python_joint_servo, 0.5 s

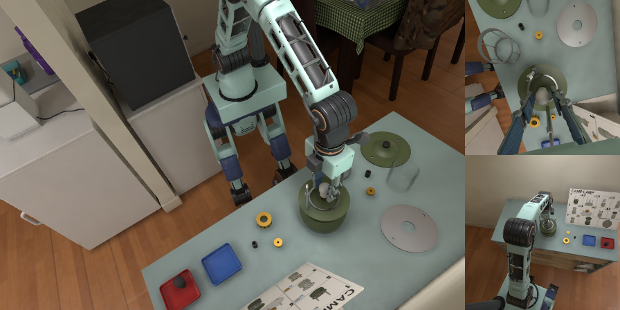R joints -5 29 2 96 -2 55 -93, 541 53 1013, 1 -1 -100, 98 17 0, 41. Torso joints 394. Base. Camera 878 -192 1706, -63 7 -77, 34 92 -20
arm.servo_j([-0.084, 0.513, 0.032, 1.669, -0.029, 0.956, -1.618])
arm.gripper.move(0.041)
torso.move(0.394)
base.move(0.000, 0.000, 0.000)

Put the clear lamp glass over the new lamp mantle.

arm.servo_j([-0.081, 0.479, 0.035, 1.644, -0.029, 1.013, -1.619])
arm.gripper.move(0.046)
